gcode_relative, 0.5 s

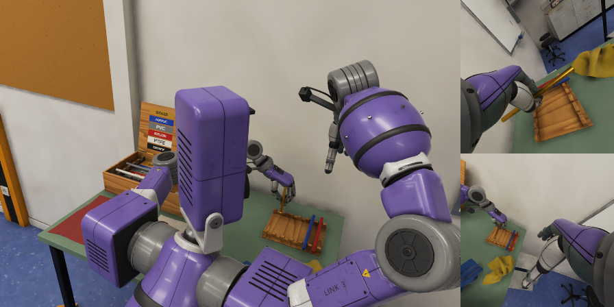R 375 -189 458, 0 0 -100, 100 0 0, 96, tips 15 -12 123, 21 106 124, 4 106 125, -13 107 122. L 604 -1 124, 5 -16 -99, -27 95 -17, 0, tips 15 -44 122, 21 -53 124, 4 -52 123, -12 -51 121. Base. Camera -312 -315 787, 76 46 -46, 54 -84 6

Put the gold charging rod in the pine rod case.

T2 G91 G1 X-28.3 Y100.5 Z35.0 A0.7 B-0.2 C11.4 S0.0
